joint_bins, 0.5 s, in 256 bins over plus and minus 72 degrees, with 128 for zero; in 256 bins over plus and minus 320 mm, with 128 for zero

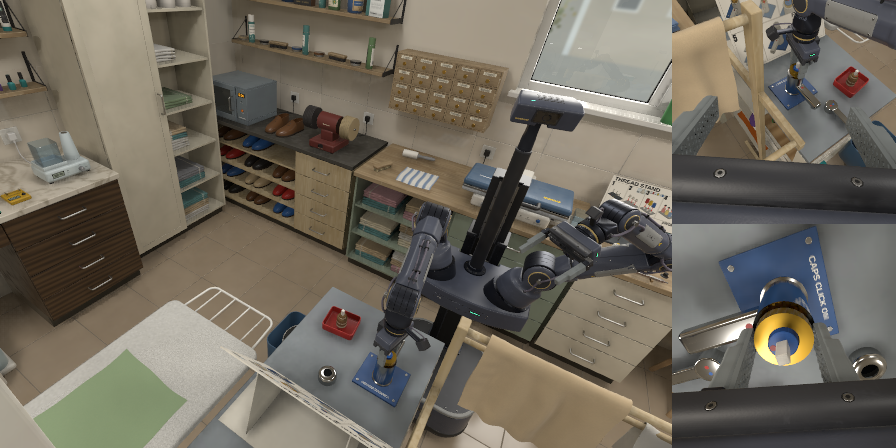R joints -23 57 -26 49 2 79 111, 628 -122 115, 0 0 -100, 97 -24 0, 48. L joints -89 -31 -37 103 -40 60 -172, 392 140 428, 65 -54 -53, -64 -77 0, 110. Torso joints 477. Base. Camera 1275 0 993, -73 -37 -58, -51 86 9

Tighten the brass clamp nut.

123 131 113 128 141 128 202 89 128 128 128 128 128 128 128 255 128 128 128 128
